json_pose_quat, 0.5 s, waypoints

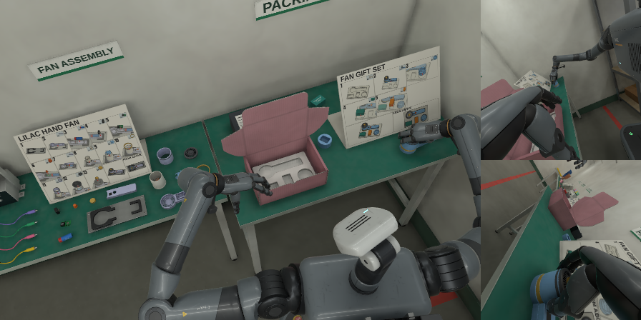R 633 -386 814, 43 8 -90, 14 98 15, 53, tips 17 12 124, 27 80 125, 6 82 125, -13 41 60. L 362 245 979, -9 -28 -96, -38 90 -23, 96, tips 17 13 122, 29 -106 123, 6 -107 125, -18 -107 121. Base. Camera -209 221 2004, 58 4 -81, -8 -99 -10
{"right": {"position": [0.633, -0.386, 0.814], "rotation": [0.218, 0.086, 0.970, 0.059], "gripper": 0.053, "thumb": [0.017, 0.012, 0.124], "index": [0.027, 0.080, 0.125], "middle": [0.006, 0.082, 0.125], "ring": [-0.013, 0.041, 0.060]}, "left": {"position": [0.362, 0.245, 0.979], "rotation": [0.073, 0.187, -0.971, 0.130], "gripper": 0.096, "thumb": [0.017, 0.013, 0.122], "index": [0.029, -0.106, 0.123], "middle": [0.006, -0.107, 0.125], "ring": [-0.018, -0.107, 0.121]}, "base": [0.000, 0.000, 0.000]}

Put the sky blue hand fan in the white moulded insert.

{"right": {"position": [0.633, -0.385, 0.882], "rotation": [0.218, 0.088, 0.970, 0.059], "gripper": 0.038, "thumb": [0.019, 0.041, 0.118], "index": [0.026, 0.064, 0.123], "middle": [0.006, 0.066, 0.121], "ring": [-0.013, 0.042, 0.057]}, "left": {"position": [0.362, 0.245, 0.978]}, "base": [0.000, 0.000, -0.001]}
